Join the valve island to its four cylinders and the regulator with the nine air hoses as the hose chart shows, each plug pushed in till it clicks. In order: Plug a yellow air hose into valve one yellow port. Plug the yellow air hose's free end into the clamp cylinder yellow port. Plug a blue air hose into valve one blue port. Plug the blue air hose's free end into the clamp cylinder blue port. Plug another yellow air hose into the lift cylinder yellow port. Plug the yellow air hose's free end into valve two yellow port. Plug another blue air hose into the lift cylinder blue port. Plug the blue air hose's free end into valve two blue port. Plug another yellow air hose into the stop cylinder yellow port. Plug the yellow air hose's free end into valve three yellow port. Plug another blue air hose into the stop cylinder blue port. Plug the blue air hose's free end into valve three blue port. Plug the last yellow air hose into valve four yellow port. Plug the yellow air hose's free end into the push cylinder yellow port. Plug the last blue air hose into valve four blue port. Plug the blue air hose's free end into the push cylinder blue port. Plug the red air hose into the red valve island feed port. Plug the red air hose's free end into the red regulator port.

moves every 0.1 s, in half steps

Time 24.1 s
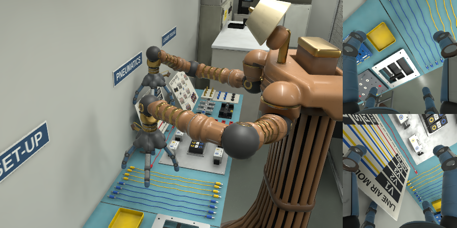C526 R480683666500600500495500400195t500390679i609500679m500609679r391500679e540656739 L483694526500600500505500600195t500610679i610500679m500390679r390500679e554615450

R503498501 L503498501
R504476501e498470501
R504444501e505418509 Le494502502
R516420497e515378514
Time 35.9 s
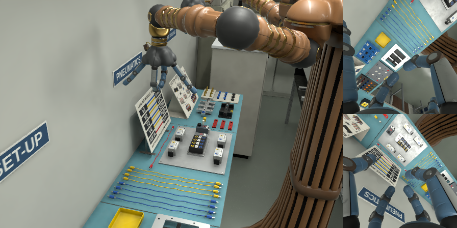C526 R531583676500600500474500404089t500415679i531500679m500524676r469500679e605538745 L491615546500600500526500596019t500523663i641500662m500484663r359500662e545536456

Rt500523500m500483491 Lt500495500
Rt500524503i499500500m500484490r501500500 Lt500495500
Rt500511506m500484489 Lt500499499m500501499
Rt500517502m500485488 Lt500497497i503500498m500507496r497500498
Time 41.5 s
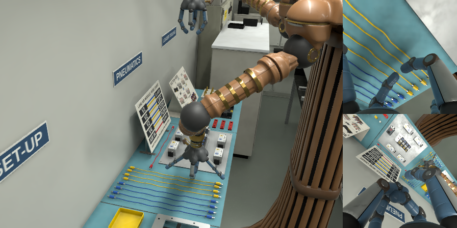C526 R531584677500600500474500404000t500515657i530500679m500489626r470500679e605538745 L537751589500600500528500596012t500516663i646500657m500484662r354500657e526623503

R501500494t500519474
R500500493499498503500t500519473m500492497
R499500491498498504500t500519474
R498502489498498504500t500518477e488520500
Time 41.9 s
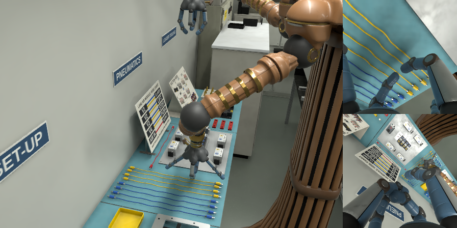C526 R530584675499600499475499403000t500515656i530500679m500488626r470500679e605539745 L537751589500600500528500596012t500516663i646500657m500484662r354500657e526623503

R498502489498498504500e486524500
R495504489497498502500e486522500
R494504487497498502500e486522500
R495504484496496505500t500519476e486526500
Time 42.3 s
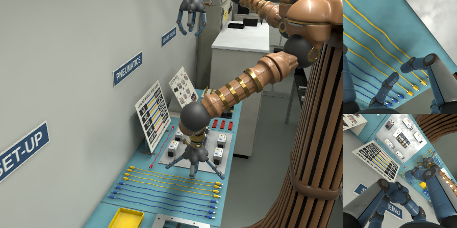C526 R528585673496600496477496403000t500515657i530500679m500488626r470500679e603543745 L536751589500600499528500596012t500516663i646500657m500484662r354500657e526623503

R497504483497496507500t500519475m500492497e486528500
R494504483496496505500e483532499
R493506481494496506500t500519474e482534497
R492506479494496506500t500519472e486534500
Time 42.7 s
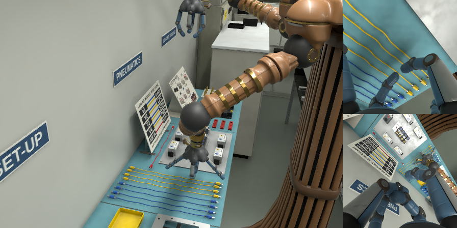C526 R526587670492599493480491402000t500515656i530500679m500488626r470500679e600550746 L537751589500600500528500596012t500516663i646500657m500484662r354500657e526623503

R492506479494496509500t500519473e485536498
R492506476494496509500t500518477e481542495
R491506475493496507500t500518477m500492497e480540494
R490506473491496508500e482542494
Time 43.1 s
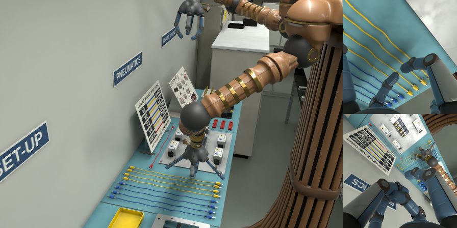C526 R523588665487598487484485402000t500515656i530500679m500488625r470500679e598557745 L537751589500600500528500596012t500516663i646500657m500484662r354500657e526623503

R489504474492496510500e482546494
R490506473492496510500e481550493
R490506473491496508500t500518475e479550489
R489504471489496509500e482556490
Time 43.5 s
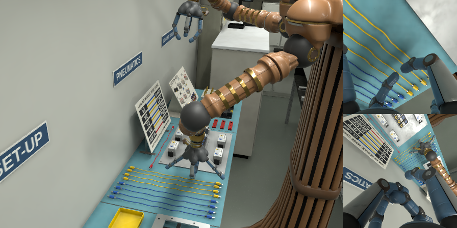C526 R520589659481596480488478403000t500515656i530500679m500488625r470500679e594567744 L537751589500600499528500596012t500516663i646500657m500484662r354500657e526623503

R489504471490498511500t500519474e484556489
R491504470490498511500t500519472m500492497e482558486
R490504469487498510500t500519471e483560484
R490506469487498510500t500519472e486564485
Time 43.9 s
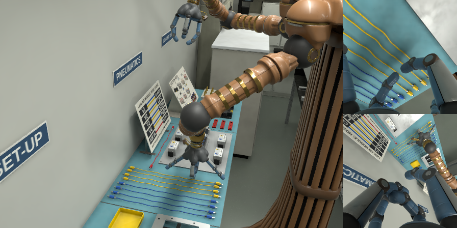C526 R517591653474592471492468406000t500515654i530500679m500487624r470500679e591580741 L537751589500600500528500596012t500516663i646500657m500484662r354500657e526623503

R488502470489498512500t500518476m500493497e487562482
R490504469486498511500m500493497e486566478
R490504469486500511500e487566475
R489504471486500511500e488564472
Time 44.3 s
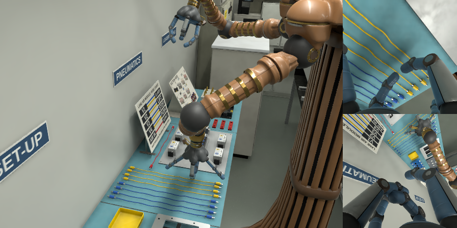C526 R514591646467587462495459409000t500515655i530500679m500487624r470500679e588593737 L537751589500600500528500596012t500516663i646500657m500484662r354500657e526623503

R489502471486500511500e488566470
R492504472486502511500t500519475e492570468
R491502475486504511500t500519474e492568465
R491502475485504509500t500519473e495566465
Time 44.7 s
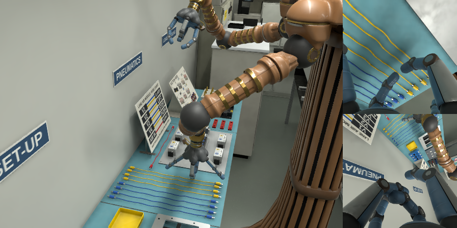C526 R511592640460579454498449414000t500515656i530500679m500487623r470500679e586607731 L537751589500600500528500596012t500516663i646500657m500484662r354500657e526623503

R492504476485504509500t500519472e498570463
R492504476483504511500t500519471e502574458
R492506479483506511500e504570457
R493506481484508508500t500518475m500493497e506568456
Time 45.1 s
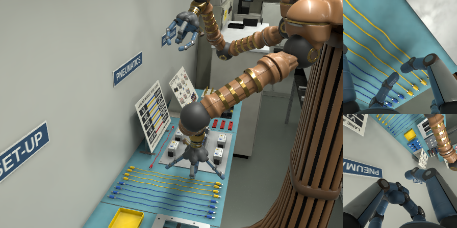C526 R508593636453570446498438421000t500516654i530500679m500486623r470500679e587622723 L537751589500600500528500596012t500516663i646500657m500484662r354500657e526623503

R494508483484508508500t500518476m500493497e507568451
R493508485484508508500e512566450
R496510486485508507500t500518475e513566449
R497512488484510505500e514564447
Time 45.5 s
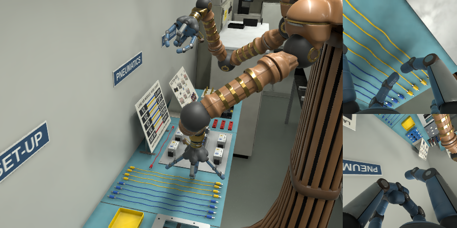C526 R506595633446561441497429429000t500516655i530500679m500486623r470500679e589636712 L537751589500600500528500596012t500516663i646500657m500484662r354500657e526623503

R495514489484510505500t500518474e518564446
R495518492484512505500t500518473e523562446
R497520495483512503500t500518471e526560444
R499522498485512502500t500519470m500493497e528558443
